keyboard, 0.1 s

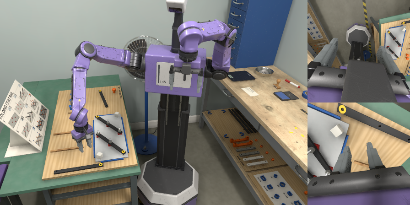R -341 889 939, 1 100 0, -70 1 -71, 38. L 129 472 840, 0 100 0, -99 0 17, 94. Base. Camera 1001, 1 54 84, 100 -2 0

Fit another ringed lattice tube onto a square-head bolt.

R> a16 f5 s16 q10
